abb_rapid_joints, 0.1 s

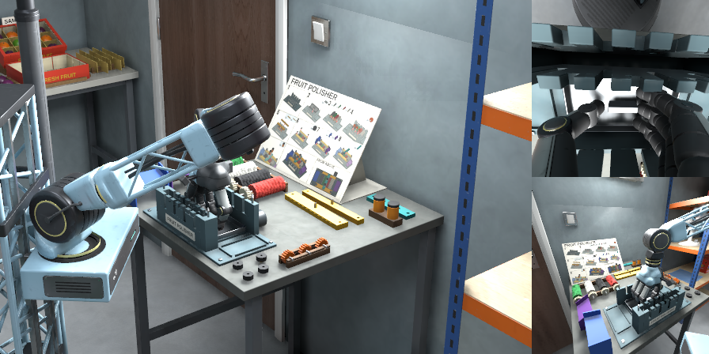R joints 21 59 91 135 -66 66 -21, 356 320 38, -3 4 -100, -65 76 5, 55, tips 0 -39 176, 30 34 178, 0 39 178, -30 35 178. Torso joints 388. Base. Camera 663 -1840 1104, -7 91 -40, 100 7 0
MoveAbsJ [21.4,59.0,90.5,135.3,-65.7,66.1,-21.3], vmax, fine, tool0;
g_MoveTo 54.6;
Set_thumb [0.0,-39.1,176.0];
Set_index [30.3,34.2,178.4];
Set_middle [0.0,38.8,178.1];
Set_ring [-30.3,34.9,178.3];
Set_torso [387.7];
Set_base [0.0,0.0,0.0];

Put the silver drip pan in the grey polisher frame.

MoveAbsJ [23.0,58.4,94.1,134.4,-62.5,68.2,-23.0], vmax, fine, tool0;
g_MoveTo 53.8;
Set_thumb [0.0,-40.5,176.0];
Set_index [30.3,36.6,178.4];
Set_middle [0.0,38.0,177.8];
Set_ring [-30.3,36.8,178.3];
